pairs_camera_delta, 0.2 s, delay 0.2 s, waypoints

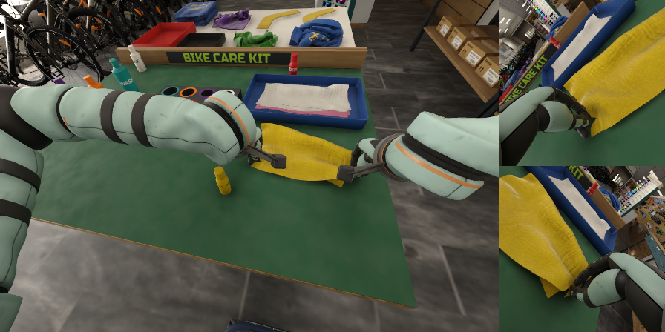R 217 16 390, 9 60 79, 22 -79 58, 0, tips 15 38 103, 18 53 104, 4 42 106. L 11 -15 437, 9 61 79, -21 79 -58, 0, tips 14 -47 103, 18 -52 104, 4 -34 103. Base. Camera 358, -9 -61 -79

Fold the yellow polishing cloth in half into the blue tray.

R: position x=-1 y=-8 z=-11 rotation rx=-0.4 ry=-0.3 rz=+0.3 thumb thumb_x=+0 thumb_y=+14 thumb_z=-6 index index_x=+0 index_y=-7 index_z=-2 middle middle_x=-1 middle_y=-6 middle_z=-4 | L: position x=-1 y=-8 z=-11 rotation rx=+0.0 ry=+0.2 rz=+0.4 grip=+1 thumb thumb_x=+1 thumb_y=-10 thumb_z=-6 index index_x=-2 index_y=+9 index_z=-3 middle middle_x=+0 middle_y=+0 middle_z=-1 | base forward=+0 left=+0 turn_left=+0.0
